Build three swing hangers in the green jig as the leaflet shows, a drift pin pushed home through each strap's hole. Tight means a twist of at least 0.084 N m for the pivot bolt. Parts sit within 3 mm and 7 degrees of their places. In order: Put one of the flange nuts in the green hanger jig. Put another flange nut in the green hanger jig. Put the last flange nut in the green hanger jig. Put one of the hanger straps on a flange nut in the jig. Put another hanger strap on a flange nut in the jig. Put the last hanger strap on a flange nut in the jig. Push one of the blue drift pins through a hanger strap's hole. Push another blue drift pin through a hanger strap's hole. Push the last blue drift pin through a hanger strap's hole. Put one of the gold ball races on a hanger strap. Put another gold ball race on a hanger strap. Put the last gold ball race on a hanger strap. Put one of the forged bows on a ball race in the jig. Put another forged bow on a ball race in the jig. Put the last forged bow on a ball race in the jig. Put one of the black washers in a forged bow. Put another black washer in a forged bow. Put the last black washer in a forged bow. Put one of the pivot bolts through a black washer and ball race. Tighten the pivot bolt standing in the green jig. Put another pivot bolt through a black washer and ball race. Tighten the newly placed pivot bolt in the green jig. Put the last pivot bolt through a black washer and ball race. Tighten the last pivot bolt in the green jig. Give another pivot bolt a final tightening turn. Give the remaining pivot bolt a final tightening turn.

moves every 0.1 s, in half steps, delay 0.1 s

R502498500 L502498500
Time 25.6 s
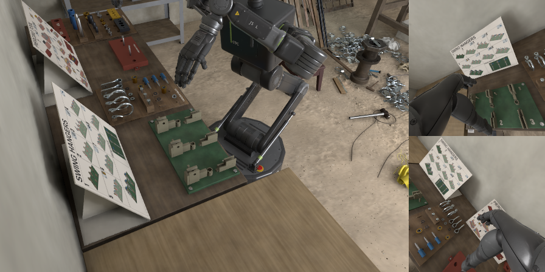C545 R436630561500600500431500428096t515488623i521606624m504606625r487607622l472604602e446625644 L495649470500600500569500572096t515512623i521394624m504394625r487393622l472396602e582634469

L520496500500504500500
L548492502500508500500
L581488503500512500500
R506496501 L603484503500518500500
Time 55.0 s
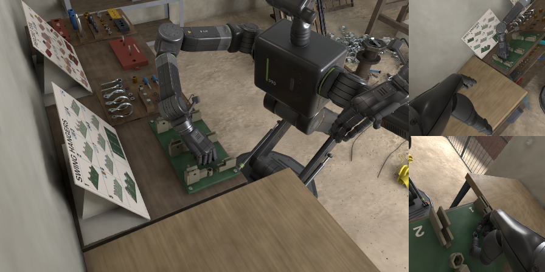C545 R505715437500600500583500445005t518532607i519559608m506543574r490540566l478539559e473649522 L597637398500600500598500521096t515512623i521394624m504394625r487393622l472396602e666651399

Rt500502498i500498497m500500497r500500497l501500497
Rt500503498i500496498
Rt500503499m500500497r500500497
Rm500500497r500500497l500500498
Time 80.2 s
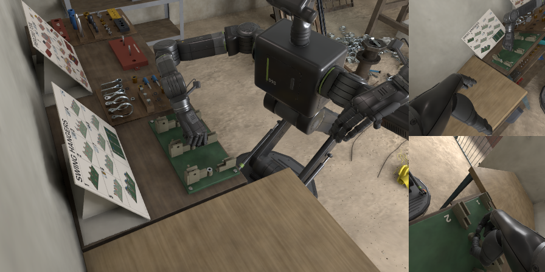C545 R496710451486599493578507437003t518533607i519558607m507544567r490542559l478540554e469675541 L598637398500600500598500521096t515512623i521394624m504394625r487393622l472396602e666651399

R500500500504476502500
R498500500504480500500
R498502500503496492500
R496502500505516484500
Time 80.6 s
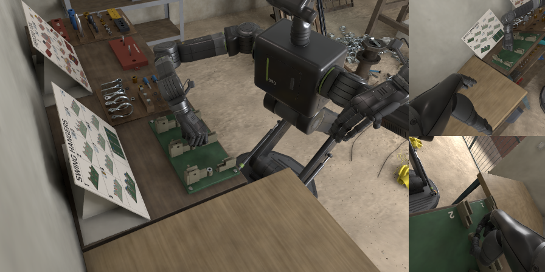C545 R496709451486599493586509450003t518533607i519558607m507544567r490542559l478540554e469675537 L597637398500600500598500521096t515512623i521394624m504394625r487393622l472396602e666651399

R496502500506526481500
R496504498508530481500
R496504500505530488500e497500514
R496504500501530494500
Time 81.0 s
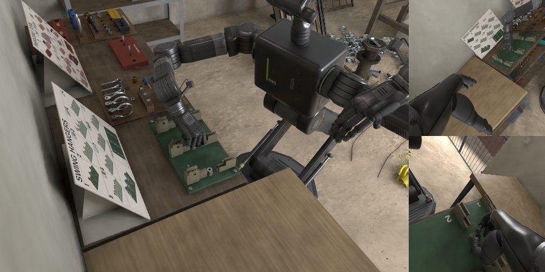C545 R497710450497600499579502439003t518533607i519558607m507544567r490542559l478540554e469676538 L597637398500600500598500521096t515512623i521394624m504394625r487393622l472396602e666651399

hold
R496504502500508500500
hold
hold
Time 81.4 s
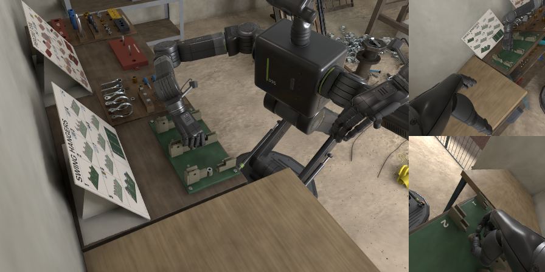C545 R497710450500600500570500429003t517533607i519558607m507544567r490542559l478540554e469676541 L598637398500600500598500521096t515512623i521394624m504394625r487393622l472396602e666651399

R496502502500488502500
R496498502498474504500
R498496500498470504500
R498494500498474504500
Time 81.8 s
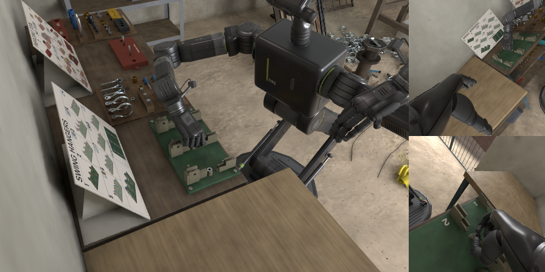C545 R496710451498600500576501435003t517533607i519558607m507544567r490542559l478540554e469676539 L598637398500600500598500521096t515512623i521394624m504394625r487393622l472396602e666651399

R498496502498484502500
R498500502i500498500
R498502504
Rm500500501r500499501
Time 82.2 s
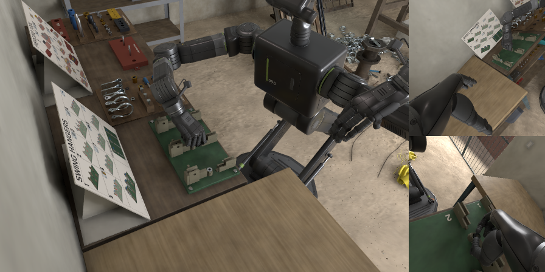C545 R496709450497600498583502444003t517533606i519558608m507544567r490542559l478540554e470676537 L597637397500600500598500521096t515512623i521394624m504394625r487393622l472396602e666651399

R498504502500508500500
R496502500500516500500t500501499
R498502500498520502500
R500504498498520502500i500497499
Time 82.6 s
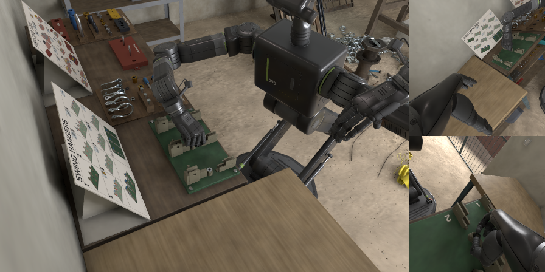C545 R496709450497600498580502440003t517533606i519559608m507544568r490541560l478540554e469676538 L598637398500600500598500521096t515512623i521394624m504394625r487393622l472396602e666651399

R502504500498522500500t500502499
R504504502498522500500m500500499r500501499
R503504506500522500500e496494518
R501502508500520500500
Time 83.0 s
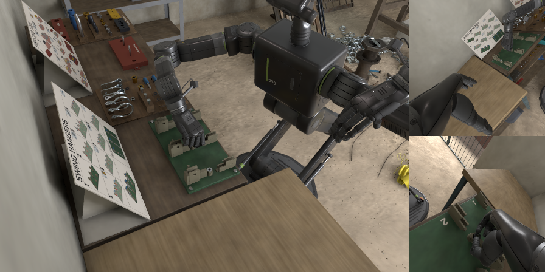C545 R496709450495600498571501429003t517533606i518558607m507544567r490541560l478540554e469676541 L597637398500600500598500521096t515512623i521394624m504394625r487393622l472396602e666651399

R497502506498520500500
R494502505498522500500
R494502503498522500500
R494502501498522500500
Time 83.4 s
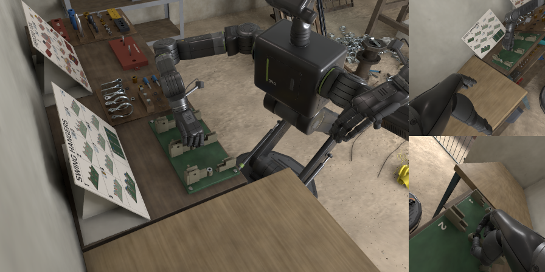C545 R496709450495600497560501420003t517534606i518559608m507544567r490542559l478540554e468675544 L598637397500600500598500521096t515512623i521394624m504394625r487393622l472396602e665651399

R498502498498522500500
R500502498498522502500
R500502500498520502500
R502502502498520500500
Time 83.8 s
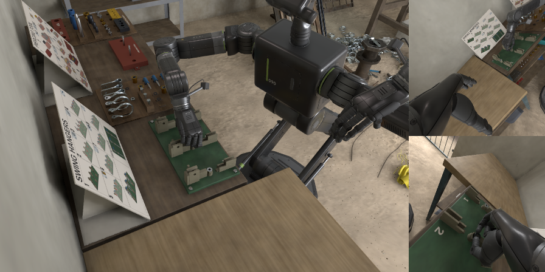C545 R496709450494600497547500412003t517533606i518559608m507544567r490542559l478540554e468675546 L598637398500600500598500521096t515512623i521394624m504394625r487393622l472396602e665651399

R501502506498522500500
R501502508498522500500
R497502508498522500500
R495502506498520500500
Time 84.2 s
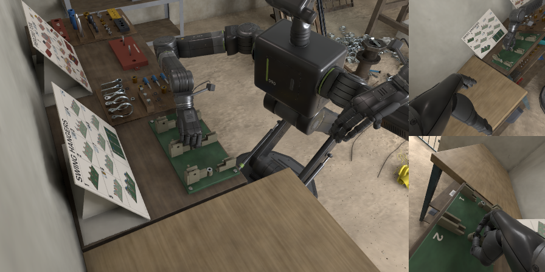C545 R496709450493600497534499406003t517533606i518559608m507544567r490542559l478540554e468674548 L597637397500600500598500521096t515512623i521394624m504394625r487393622l472396602e665651399

R492502505498522500500
R494502503498522500500
R494502501498522500500e500494500
R498502498498522500500
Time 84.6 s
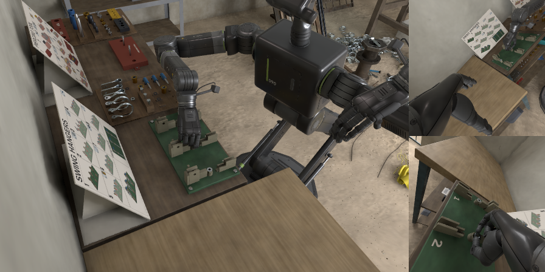C545 R496709450492600496520498402003t517534606i518559608m507544567r490542559l478540554e468675549 L598637398500600500598500521096t515512623i521394624m504394625r487393622l472396602e665651399

R500502500498522500500
R502502504498522500500
R501502506498520500500
R499502508498520500500
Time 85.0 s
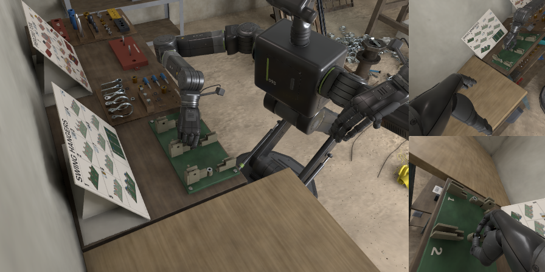C545 R496709450492600496505496400003t517533606i518558608m507544567r490542559l478540554e468674548 L597637398500600500598500521096t515512623i521394624m504394625r487393622l472396602e666651399

R497502508498522500500
R497502506498518500500l500500499
R496502504500498500500t501501499
R498504502504476498500
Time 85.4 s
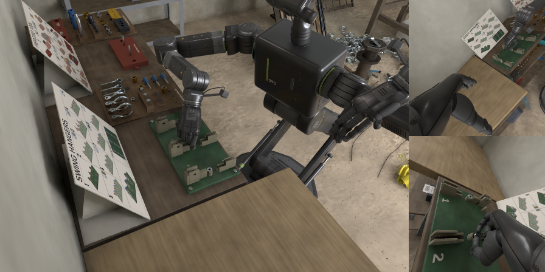C545 R496709451491599495492495400003t517534606i518559608m507544567r490542559l478540554e468675548 L598637397500600500598500521096t515512623i521394624m504394625r487393622l472396602e666651399

R498504502506464495500
R498504500507460493500
R498504500507460491500
R498504500505460492500
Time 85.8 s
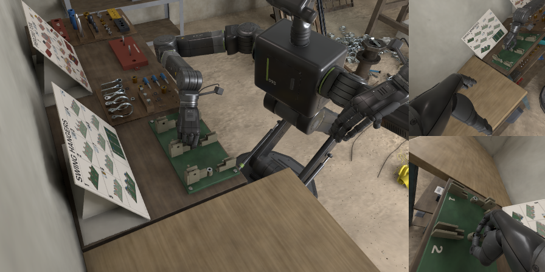C545 R496709451494600497512498401003t518534606i518559608m507544567r490542559l478540553e468674548 L598637398500600500598500521096t515512623i521394624m504394625r487393622l472396602e666651399

R498506502503462492500
R498506502503466494500
R498504502502478496500
R498504502
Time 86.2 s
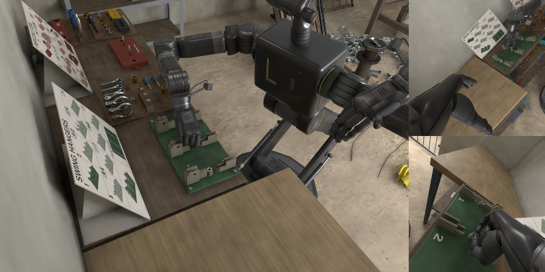C545 R496710451499600499537500407003t519534606i518559608m507544567r490542559l478540553e468675547 L598637398500600500598500521096t515512623i521394624m504394625r487393622l472396602e666651399

R498504502
hold
Rt498501500i501496498
R498496502
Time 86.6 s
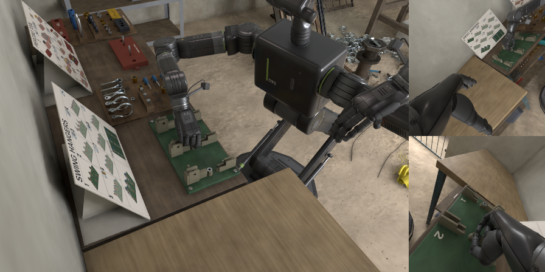C545 R496710450500600499541499409003t519534606i518559608m507544567r490542559l478540553e468675547 L598637398500600500598500521096t515512623i521394624m504394625r487393622l472396602e666651399

R498482502502500500500
R493470513
R489464533500496500500t499501499i500498499l501500501e496478526
R483478556m500500501
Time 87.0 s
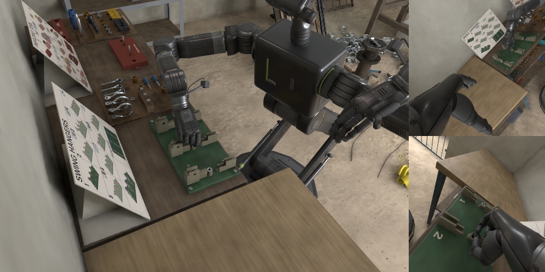C545 R495707451500600500541500409003t517533607i519558607m507544567r490542559l478540553e468674546 L597637397500600500598500521096t515512623i521394624m504394625r487393622l472396602e666651399

R478506572500496500500r499500501
R478530568500496500500t500501499
R484536546
R494532523
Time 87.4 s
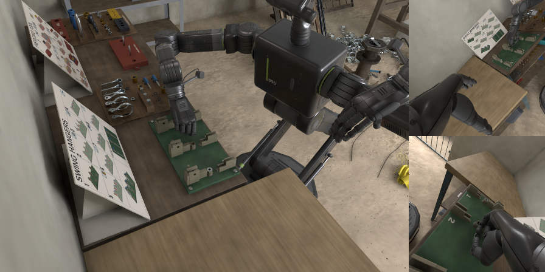C545 R491707463500600500544500410003t517533607i518558607m507544567r490542560l479540554e468673559 L597637398500600500598500521096t515512623i521394624m504394625r487393622l472396602e666651399

R499524508
R500516504
R500512502
R500508502
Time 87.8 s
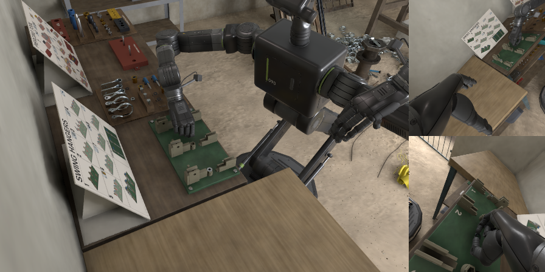C545 R490713466500600500544500410003t517533607i518558607m507544568r490542560l479540554e469675562 L597637397500600500598500521096t515512623i521394624m504394625r487393622l472396602e666651399

R500504502
hold
hold
hold
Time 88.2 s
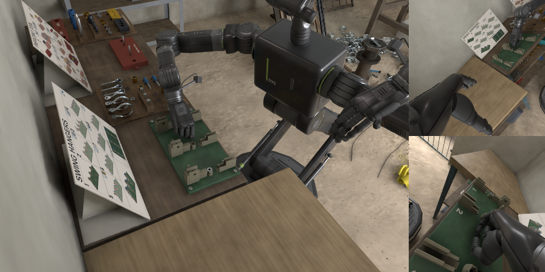C545 R490714466500600500544500410003t517533607i518558607m507544568r490542560l479540554e469676563 L597637398500600500598500521096t515512623i521394624m504394625r487393622l472396602e666651399

Ri500499500
Rt500500501i500499500
Rt500499500i500501500
Rt500498500i500502499
Rt500497500i500503500
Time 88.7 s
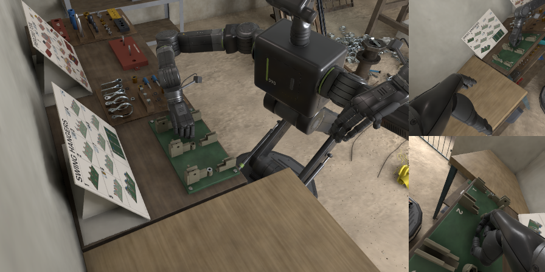C545 R490714466500600500544500410003t517533607i518558607m507544568r490542560l479540554e469676563 L597637398500600500598500521096t515512623i521394624m504394625r487393622l472396602e666651399

Rt500493500i499508501m500500502r500500502l500500502
Ri499508501m500499505r500498503l500498503
Rr500499504
Rt500499500m499500504r500499503l501499503
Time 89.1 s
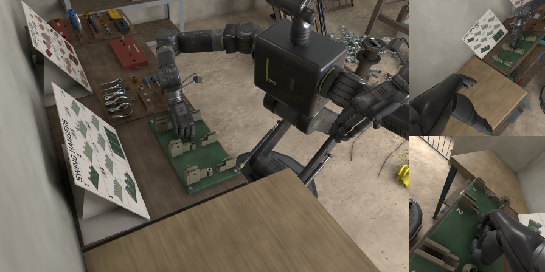C545 R490714466500600500544500410013t517527607i518565608m507544570r490541562l478540556e469676563 L597637398500600500598500521096t515512623i521394624m504394625r487393622l472396602e666651399

hold
Rr500500502
Rm500500501
Rl500500501
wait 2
R500484502500498500500
R500472502500494500500
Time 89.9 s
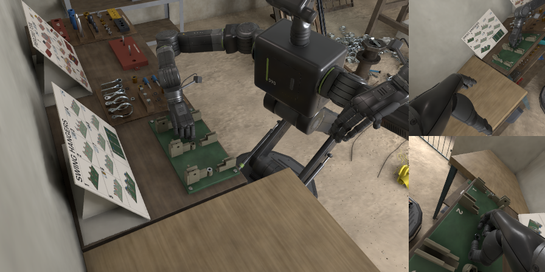C545 R490714466500600500544500410015t517526607i517568608m506544574r490541566l479539560e469676563 L597637398500600500598500521096t515512623i521394624m504394625r487393622l472396602e666651399

R500470502500484500500
R500478500500476500500
R500482500500468500500
R500480500500466500500
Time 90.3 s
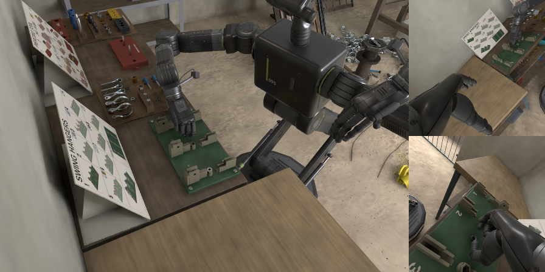C545 R490709466500600500553500415015t517526607i517568608m506544574r490541566l479539560e468675560 L597637398500600500598500521096t515512623i521394624m504394625r487393622l472396602e666651399

R500478500500466500500e496490474
R500478500500466500500e496488472
R500480500500466500500
R500484500500470500500
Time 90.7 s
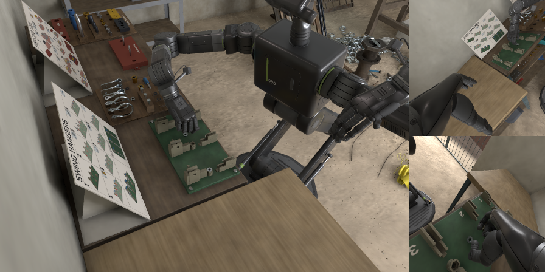C545 R490705465500600500572500430015t517526607i517568608m506544574r490541566l479539560e468673555 L597637398500600500598500521096t515512623i521394624m504394625r487393622l472396602e666651399

R498488500500478500500
R500492502500484500500
hold
R500498502
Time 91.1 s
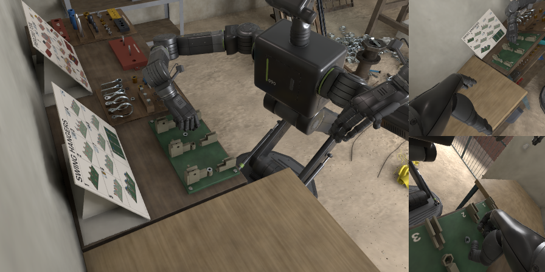C545 R490703465500600500583500444015t517526607i517568608m506544574r490541566l479539560e468673550 L597637398500600500598500521096t515512623i521394624m504394625r487393622l472396602e665651399

hold
hold
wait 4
R498518504
R497538506
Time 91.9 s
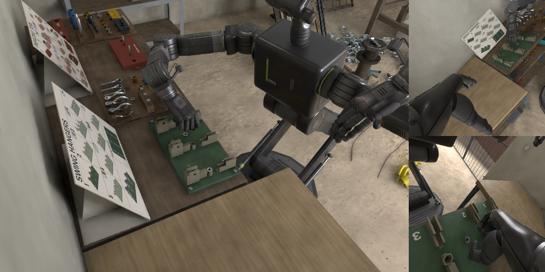C545 R490703465500600500583500444015t517526607i517568608m506544574r490541566l479539560e468673550 L597637398500600500598500521096t515512623i521394624m504394625r487393622l472396602e666651399

R495544506
R496536504500498500500
R498530504
R500524504
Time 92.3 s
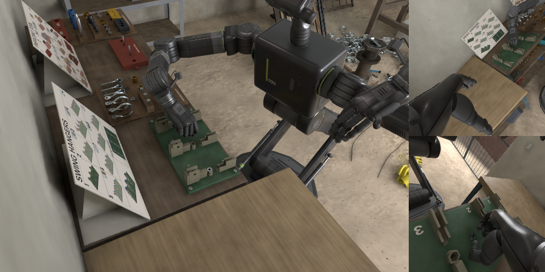C545 R489712465500600500584500445015t517526607i517568608m506544574r490541566l479539560e468677551 L597637398500600500598500521096t515512623i521394624m504394625r487393622l472396602e666652399

R500514502
R500504502
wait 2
Rt501505500i500495500
hold
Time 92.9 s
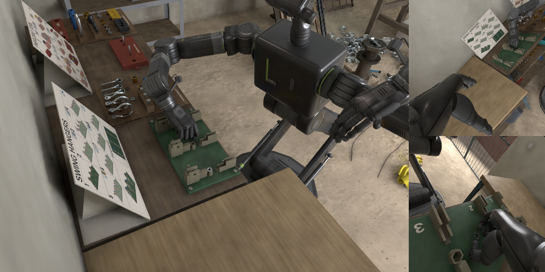C545 R489715466500600500584500445015t517526607i517568608m506544574r490541566l479539560e469678552 L597637398500600500598500521096t515512623i521394624m504394625r487393622l472396602e666651399

Ri501495500
Rt500503500i501495500
Ri501495500
Rt500502500i500495500
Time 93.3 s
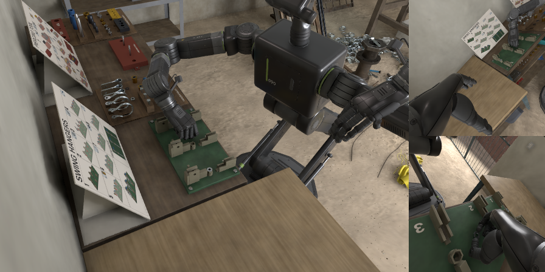C545 R489715466500600500584500445007t518531607i518562608m506544574r490541566l479539560e469678552 L597637398500600500598500521096t515512623i521394624m504394625r487393622l472396602e666651399

Rt500500499i500499500
Ri500498498m500500499r500500499l500501499
Rt500501498m500500497r500500497l501500498
Rt500503499i500496499l501500497
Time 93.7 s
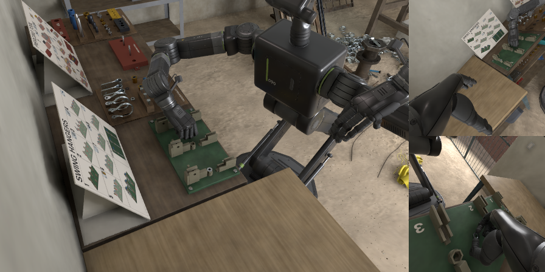C545 R489714466500600500584500445005t517531606i518559608m506544574r490541566l479539559e469678552 L597637398500600500598500521096t515512623i521394624m504394625r487393622l472396602e666651399

Ri500497500m500500497r500500497l501500497
Rm500500497r500500497
Rm500500497l500501498
Rm500500497r500501498l500501498
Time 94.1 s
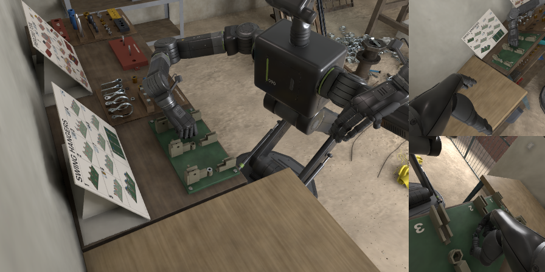C545 R489714466500600500584500445004t517532606i518558608m506544570r490540562l479539556e468678552 L597637398500600500598500521096t515512623i521394624m504394625r487393622l472396602e666651399

Ri501497498m500500497r500501498
R500498502
R500486502500502500500
R500470502500504500500
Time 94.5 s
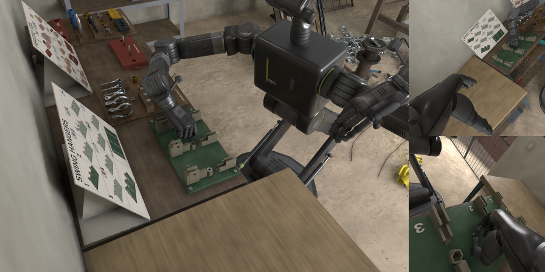C545 R489714466500600500584500445003t517533606i519559608m506544566r490541560l479540554e468678552 L597637398500600500598500521096t515512623i521394624m504394625r487393622l472396602e665652399

R502464498498514500500e497480508
R504468496496524500500
R505474492494532501500
R507478489494536501500
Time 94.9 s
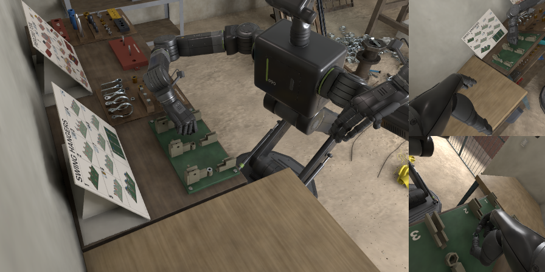C545 R489709465499600499578500438003t517533607i519559608m506544566r490541560l479540554e468675553 L597637398500600500598500521096t515512623i521394624m504394625r487393622l472396602e666651399

R507482487494538501500
R507484485494538501500
R507488485494538503500
R509490485494538503500
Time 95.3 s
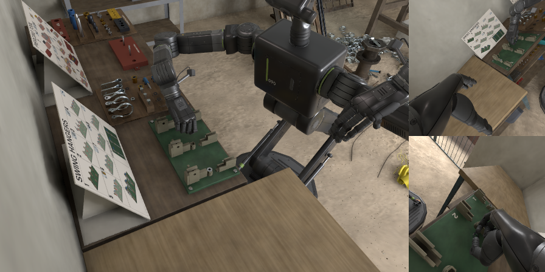C545 R490705462498600496559498420003t517533607i519559608m506544566r490541560l479540554e468674556 L597637398500600500598500521096t515512623i521394624m504394625r487393622l472396602e666651399

R509492483494540503500
R509494483494540503500e500486496
R509496483494538505500
R511496483496538504500
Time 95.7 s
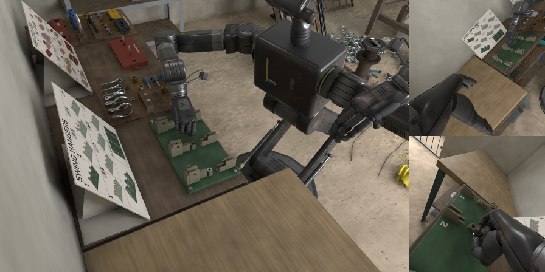C545 R492704458495600493535496406003t517533607i519559608m506544566r490541560l479540554e468672557 L597637398500600500598500521096t515512623i521394624m504394625r487393622l472396602e666651399

R510496481496540504500
R510498481496540504500
R509500483494538505500
R509502485496534504500
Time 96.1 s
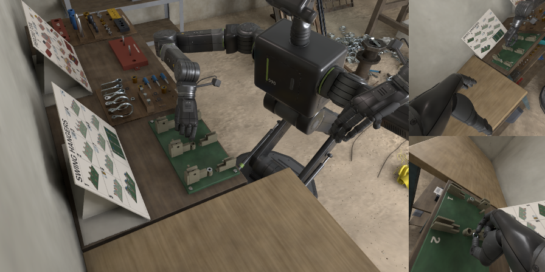C545 R494704453490599493509494401003t517533607i519559608m506544566r490541560l479540554e467671553 L597637397500600500598500521096t515512623i521394624m504394625r487393622l472396602e666651399

R507502487496526502500
R505502492498520502500
R502500498
hold
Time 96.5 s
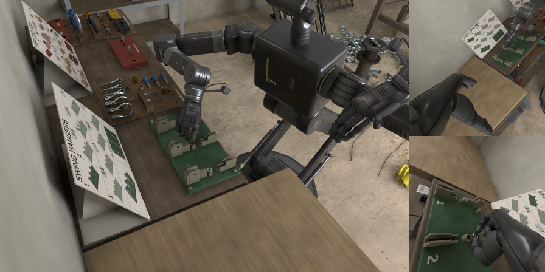C545 R495704450487599493489491401003t517533607i519559608m506544566r490541560l479540554e468672547 L597637397500600500598500521096t515512623i521394624m504394625r487393622l472396602e666651399

hold
hold
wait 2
R502508504498502500500
R502518504498504500500
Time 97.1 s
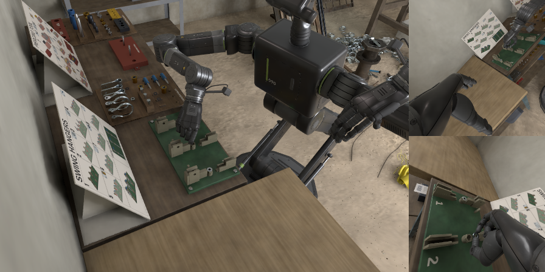C545 R495704450486599493488492401003t517533607i519559608m506544566r490541560l479540554e468672547 L597637397500600500598500521096t515512623i521394624m504394625r487393622l472396602e666651399

R502522504500506500500
R500516504
R500512504500502500500
R500506504
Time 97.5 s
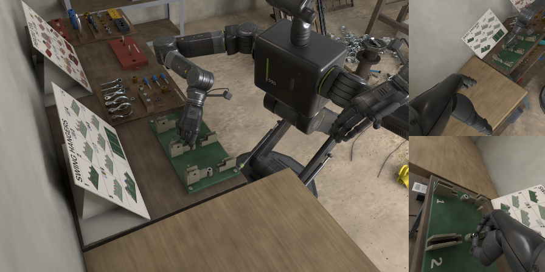C545 R495708450486599493485491402003t517533607i519559608m506544566r490541560l479540554e468674547 L597637397500600500598500521096t515512623i521394624m504394625r487393622l472396602e666651399

R502504504
hold
R503504506
Re498496502
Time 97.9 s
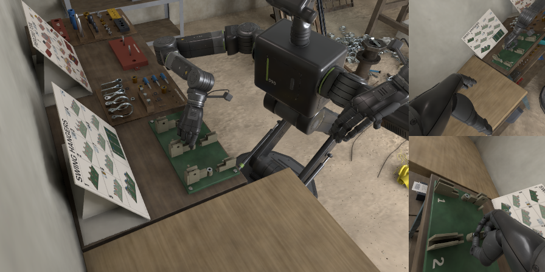C545 R495709450486599493484491402003t517533606i519559608m506544566r490541560l479540554e468675547 L598637398500600500598500521096t515512623i521394624m504394625r487393622l472396602e666651399

R503504506502492500500
R503504506502482500500
R504504504504476502500
R502502502504476502500
